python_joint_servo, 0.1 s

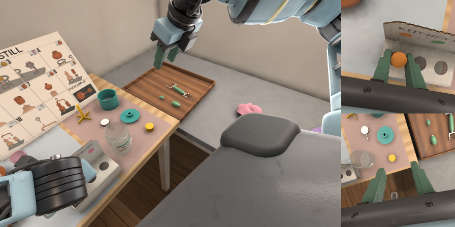R joints 150 69 -105 119 -88 81 45, 486 -327 1095, 41 4 -91, 9 -100 -1, 43. L joints 118 12 -109 114 57 -85 -62, 463 24 873, 48 9 -87, 19 -98 0, 24. Torso joints 416. Base. Head -43 46. Camera 168 -54 1323, 51 -47 -72, -68 -74 0
right.servo_j([2.626, 1.198, -1.834, 2.085, -1.533, 1.421, 0.793])
right.gripper.move(0.043)
left.servo_j([2.060, 0.217, -1.904, 1.983, 1.001, -1.484, -1.080])
left.gripper.move(0.024)
torso.move(0.416)
base.move(0.000, 0.000, 0.000)
head.move(-0.745, 0.807)

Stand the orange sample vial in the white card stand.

left.servo_j([2.047, 0.215, -1.914, 1.977, 0.984, -1.477, -1.075])
left.gripper.move(0.000)
